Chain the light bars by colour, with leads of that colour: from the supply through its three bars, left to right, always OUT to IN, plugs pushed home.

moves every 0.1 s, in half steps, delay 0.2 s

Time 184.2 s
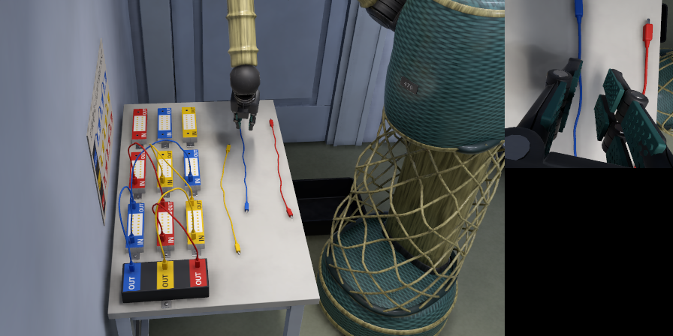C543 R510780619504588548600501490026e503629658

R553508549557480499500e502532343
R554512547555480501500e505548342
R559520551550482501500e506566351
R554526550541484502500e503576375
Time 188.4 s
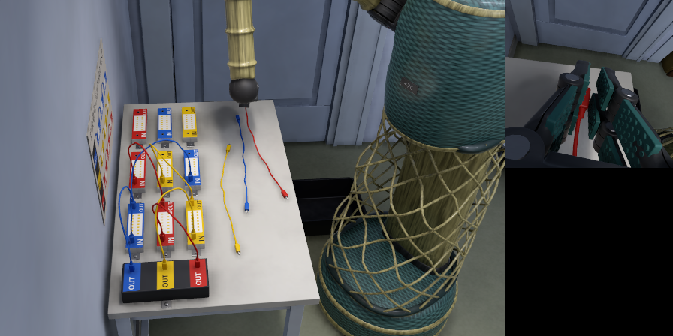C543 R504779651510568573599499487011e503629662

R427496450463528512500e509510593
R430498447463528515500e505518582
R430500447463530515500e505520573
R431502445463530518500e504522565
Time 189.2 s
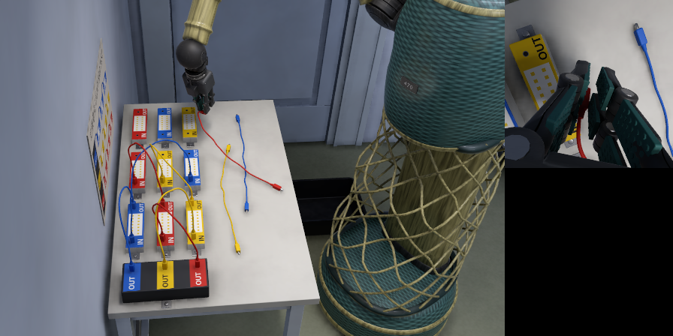C543 R472778631513597519584499446011e505637694

R433502436468530528500e498504499
R433504434471530530500e494496479
R432504435472530532500e492482451
R441504440476526530500e495468421
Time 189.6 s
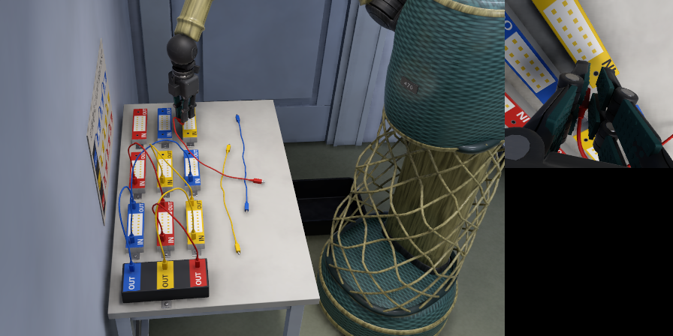C543 R457779617495600495569500428011e504638693

R450504445481522528500e497460397
R448504447485520527500e499460374
R438506438489516519500e493482369
R435514435491512513500e487506387
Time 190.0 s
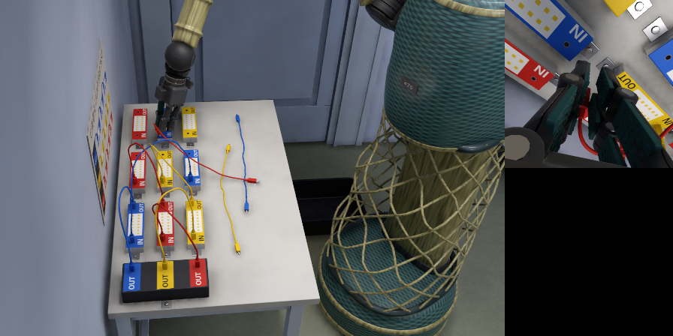C543 R443780605472594482554500416011e503631673

R452524455495506509500e484520427
R476526479e486522461
R494514492
hold
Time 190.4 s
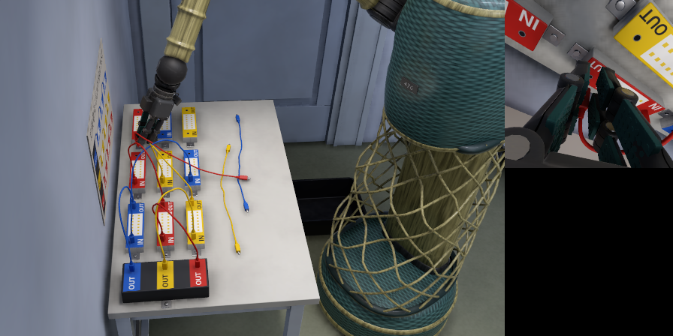C543 R431784594463591479548499412011e500634657

hold
hold
hold
hold
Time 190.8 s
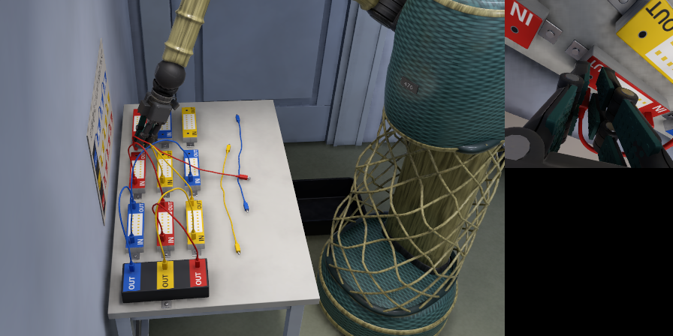C543 R431785594463590479548500412011e500635657

hold
hold
R501502498
R501506496
R501508493
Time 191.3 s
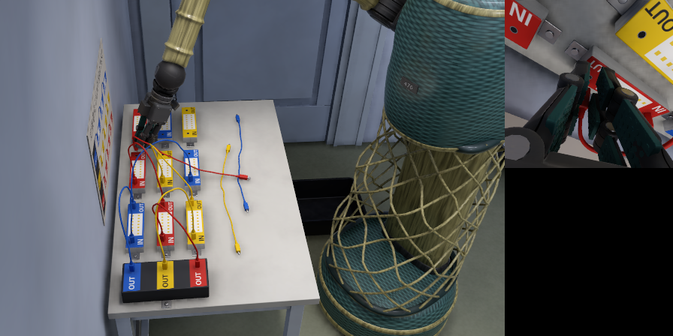C543 R431785594463590479548500412011e500635656

R501510496502500501500
R501510498
R503510500
R502510501
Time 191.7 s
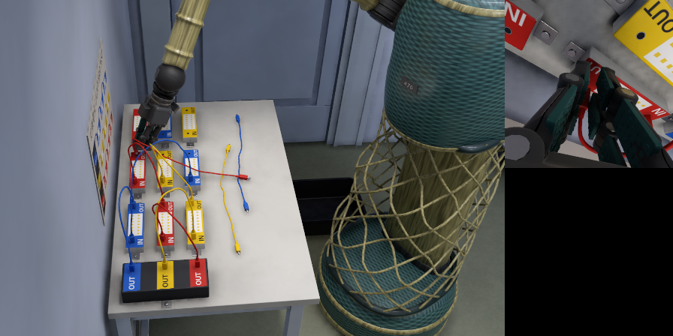C543 R431787593462590479548500412011e499636654

R500510500
R500512500
R500516500
R502518501
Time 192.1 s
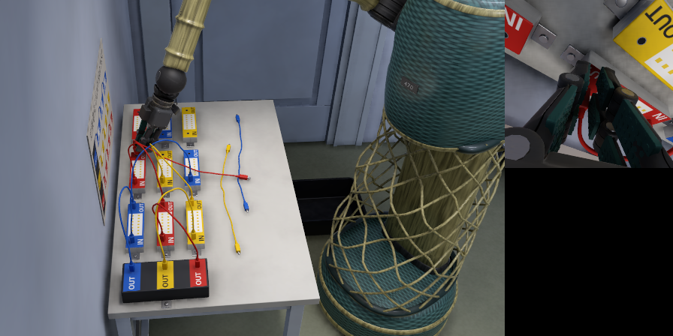C543 R431788593462590479548500412011e498638655

R502518501
R502522501
R502526501
R502530501
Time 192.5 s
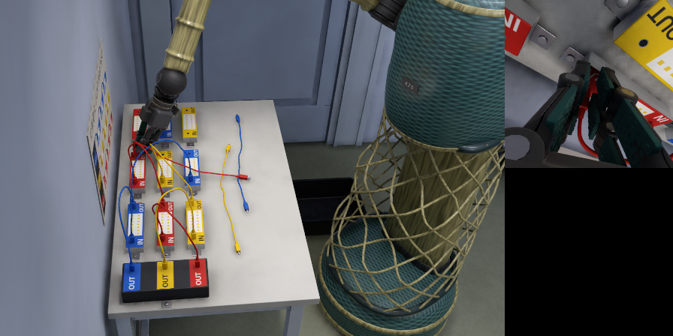C543 R431789593461590479548500412011e497639657

R503534503
R503538503
R503542503
R504542501
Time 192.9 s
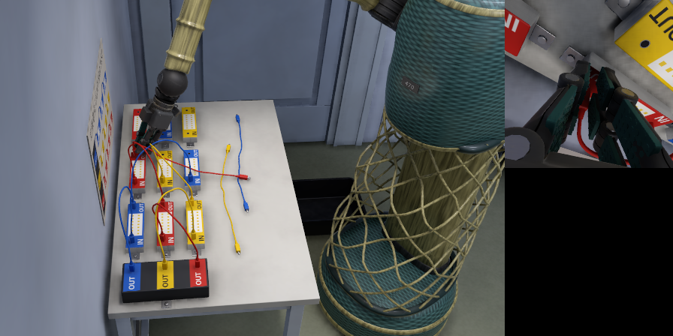C543 R431790593459589478548500412011e496642660

R504540501
R497504497500502500500
hold
hold
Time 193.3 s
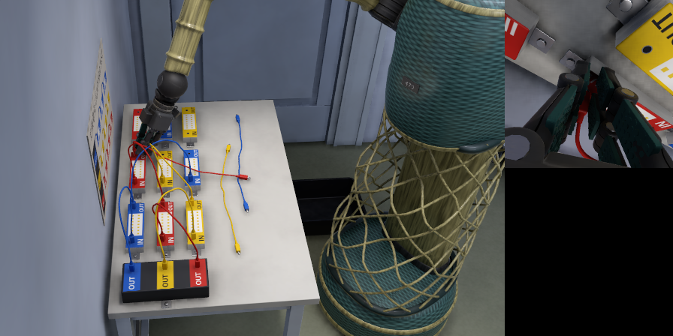C543 R431791593459589479549502413011e496642660

hold
hold
hold
R497506497
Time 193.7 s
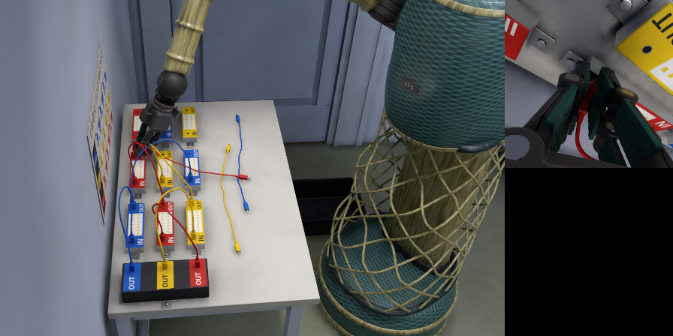C543 R430791593460589479549501413011e496642659

R497508497
hold
hold
R498504499498500499510
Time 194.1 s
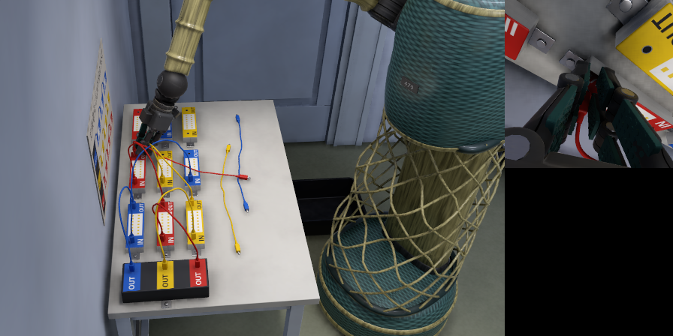C543 R430791593460589479549501413011e496642659

R499498502498500499508
R503492503498502496500e505488494
R504484501500502494500e510478479
R503486500501500496500e507484480
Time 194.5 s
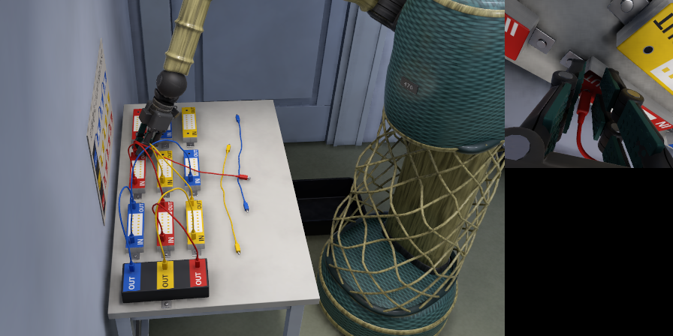C543 R430791593461590478549500413019e497641659

Re504494490
hold
hold
hold
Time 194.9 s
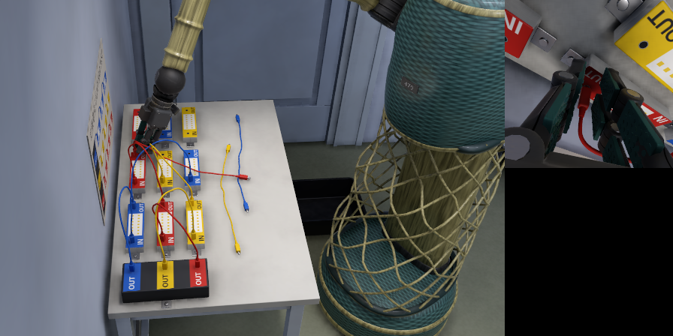C543 R431789593463591479548499413019e498638656

R501498498500500500481
hold
hold
hold
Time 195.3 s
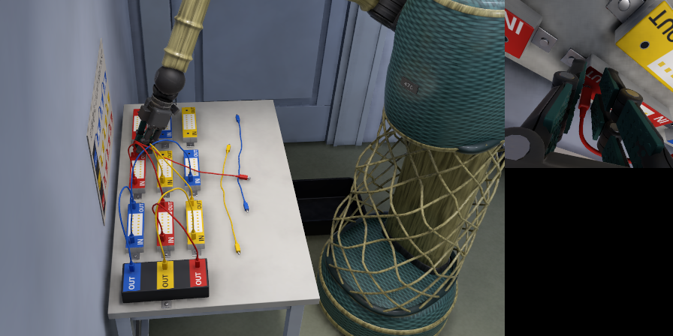C543 R431789593463591479549499413011e498638656

hold
hold
R501502498
R503506497
R504512498
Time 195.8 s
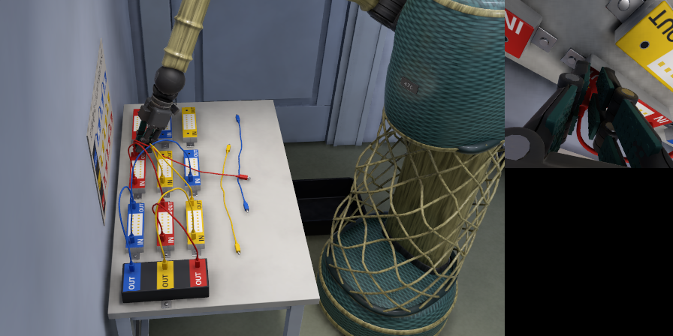C543 R431789593463590479548499412011e498638656

R503516500501500498500
R503520500
R503522500501500498500
R503524500
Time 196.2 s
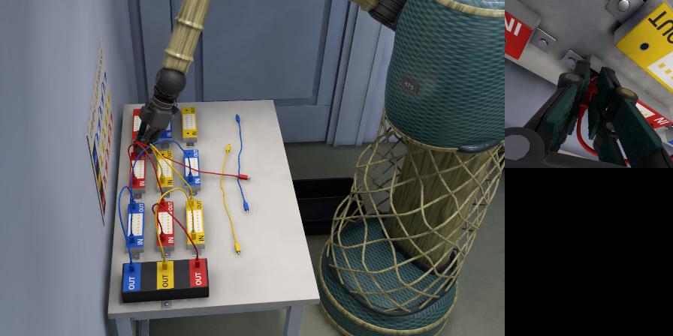C543 R431790593462590479548500412011e497639657

R502530501
R502534501
R502538501
R502540501
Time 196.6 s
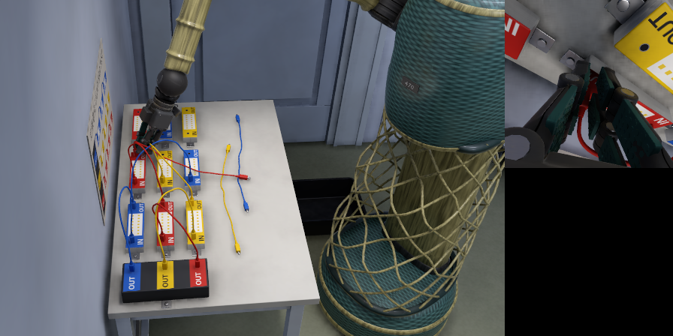C543 R431790593460589478548500412011e496642660

R502542501
R503542503
R496504499500500500500
hold
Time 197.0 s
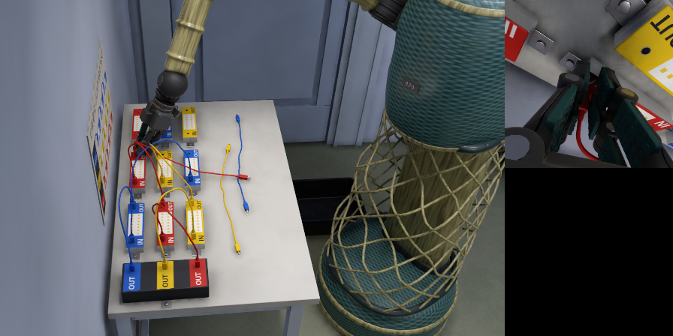C543 R431791593460589478549501413011e496643661

hold
hold
hold
hold
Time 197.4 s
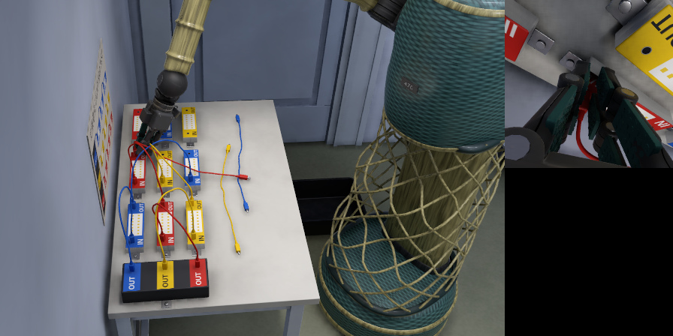C543 R431791593460589478549500413011e496642661

R497506497
R498508499
hold
hold
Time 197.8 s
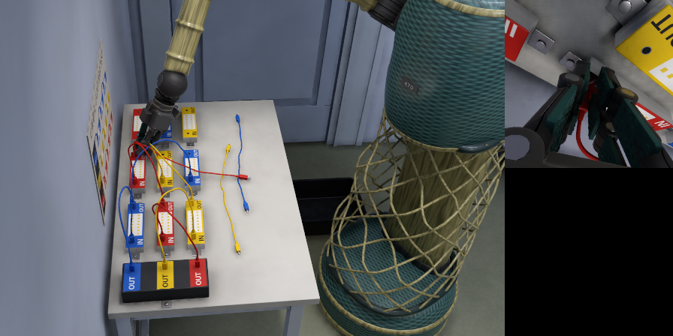C543 R431791593460589478549500413011e496643661

R500500500
hold
hold
hold
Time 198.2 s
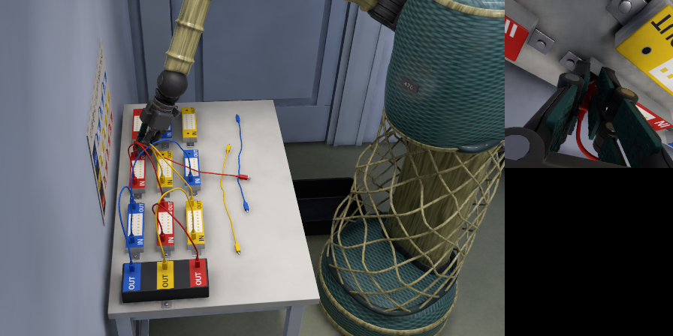C543 R431791593460589478549500413011e496642662

R498502499500500500515
hold
hold
hold
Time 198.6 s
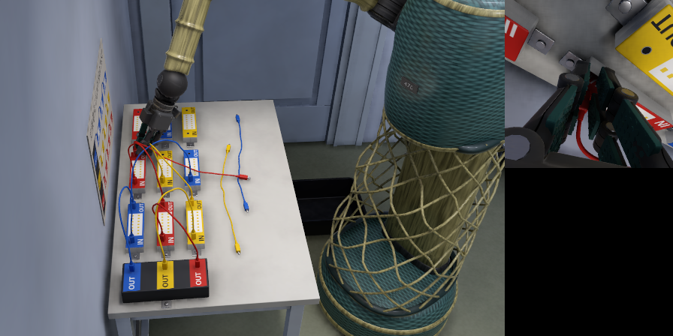C543 R430792593460589478549500413025e496642661

R503496500
R510486504
R520472507
R551460518504504493500
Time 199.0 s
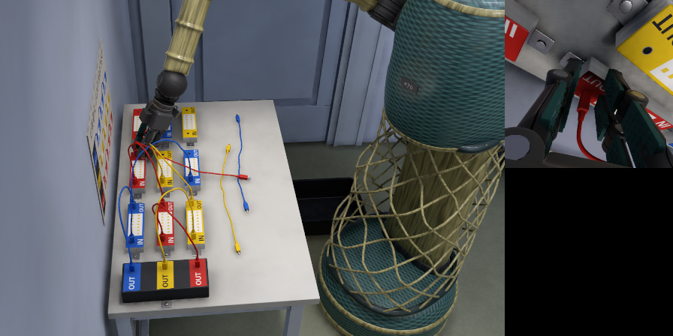C543 R432790594460589478549500413026e496642662

R580452527510508482500e545418473
R582460524514512475500e530448508
R572478518514514469500e508494549
R562492517515514465500e494520564
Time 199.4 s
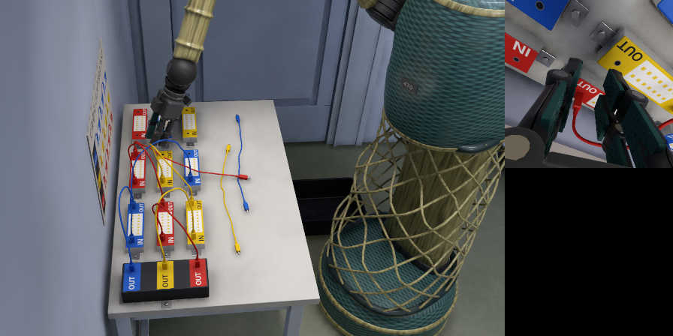C543 R445781598469594485544501410026e503629663

R568496520516516458500e489532565
R579490519517520454500e488534556
R588486518516522448500e486536546
R586488520515522447500e485540538
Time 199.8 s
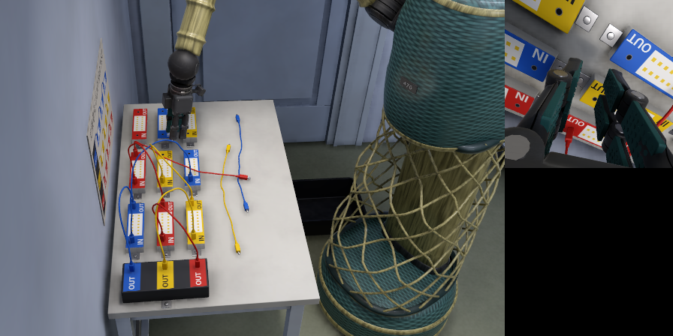C543 R460780603496600499532500405026e502634675

R582494516512520447500e483544528
R583498509509520444500e480548520
R580498488509522444500e475554505
R574502464508522446500
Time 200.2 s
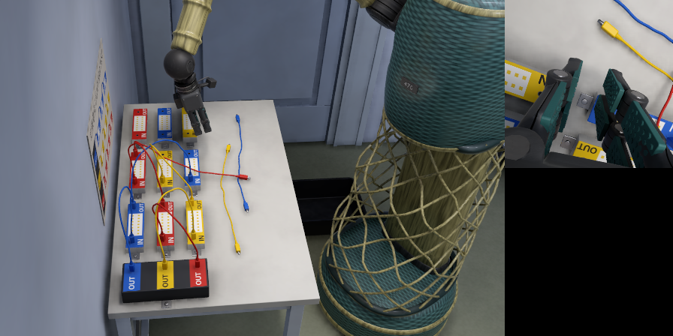C543 R478778607535594506517500401026e499642682

R562508445503522444500
R549512432501522445500
R540516426499522446500e463590460
R540518424496522446500e466598463
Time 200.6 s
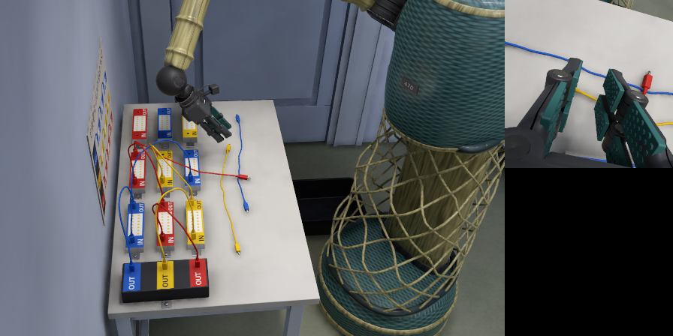C543 R492779596569572501501501400026e492656675

R543524421496520454500e473590461
R546532420493516462500
R537538439495512475500
R521542467
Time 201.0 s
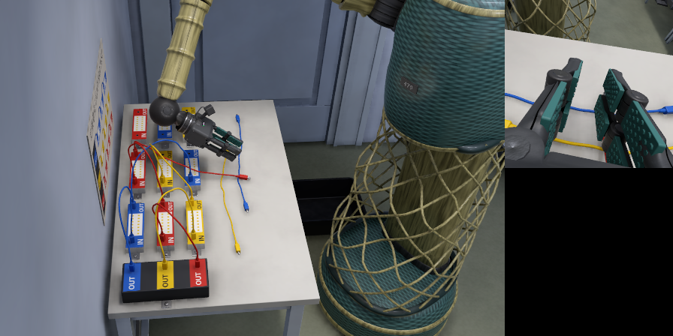C543 R501784580589545489488501401026e486675665

R508528488
R504512495
hold
hold
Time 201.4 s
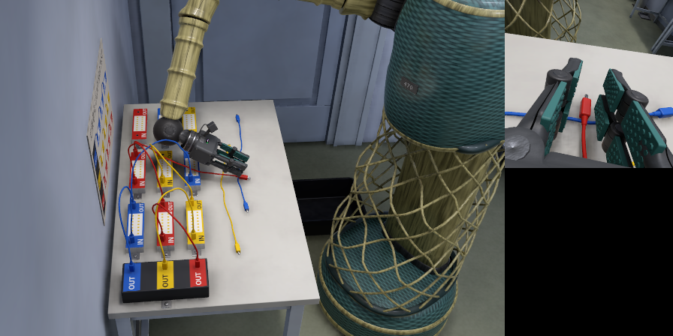C543 R504790575590541487485501401026e485681661

hold
R500502497500498503500
R502504494499494504500
R502506491500492506500
R502510494500494506500
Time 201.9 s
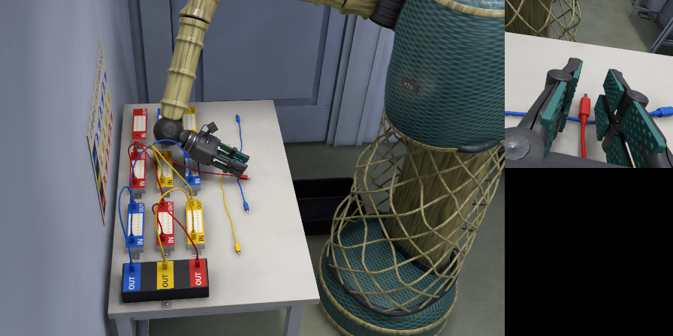C543 R504790575590542488486500401026e485680660

R502510494500494506500
R503510497
R501510498
R500512500
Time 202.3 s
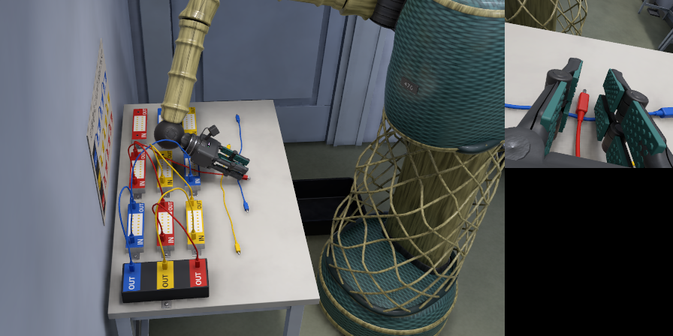C543 R504792574589545492491500400026e485680656

R501508498
R501504498
hold
hold
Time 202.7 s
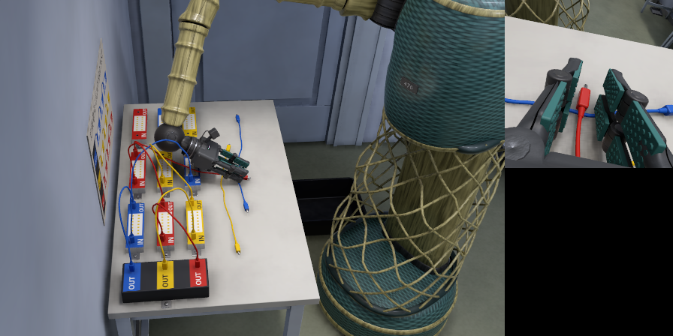C543 R504794574589545492491500400026e485681655

hold
R502500501500500500474
hold
hold
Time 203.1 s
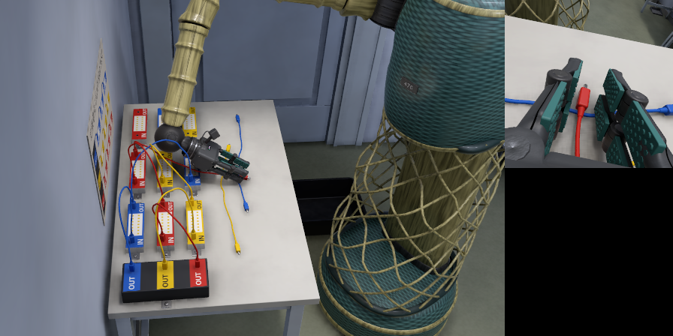C543 R504794574589545492491500400026e485682655

hold
hold
hold
R498478499
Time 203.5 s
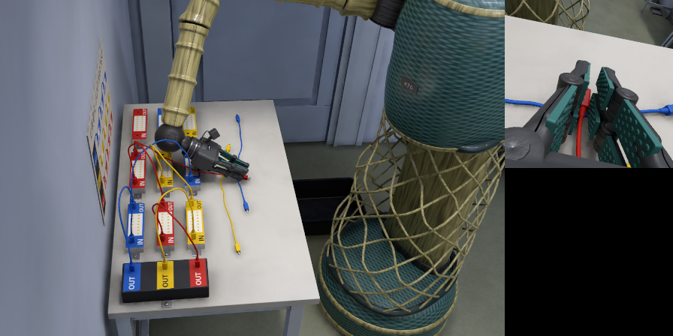C543 R504794574589545492491500400011e484682655

R492458503500500503500e504472520
R466446518501498511500e506460529
R438448534501496520500
R428462540504494532500
